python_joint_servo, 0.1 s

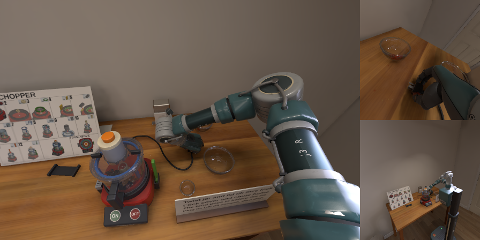R joints 100 23 -122 102 -105 96 -5, 524 -122 25, 22 -1 -98, -1 -100 1, 26, tips 16 27 124, 24 68 125, 7 68 125, -10 43 56, -22 42 51. Torso joints 684. Base. Camera 137 -15 553, 74 -11 -67, -15 -99 0
arm.servo_j([1.738, 0.396, -2.126, 1.782, -1.833, 1.676, -0.095])
arm.gripper.move(0.026)
arm.move_thumb(0.016, 0.027, 0.124)
arm.move_index(0.024, 0.068, 0.125)
arm.move_middle(0.007, 0.068, 0.125)
arm.move_ring(-0.010, 0.043, 0.056)
arm.move_little(-0.022, 0.042, 0.051)
torso.move(0.684)
base.move(0.000, 0.000, 0.000)

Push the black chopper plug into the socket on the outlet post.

arm.gripper.move(0.010)
arm.move_thumb(0.019, 0.059, 0.111)
arm.move_index(0.022, 0.050, 0.119)
arm.move_middle(0.006, 0.052, 0.118)
arm.move_ring(-0.010, 0.043, 0.055)
arm.move_little(-0.021, 0.041, 0.052)
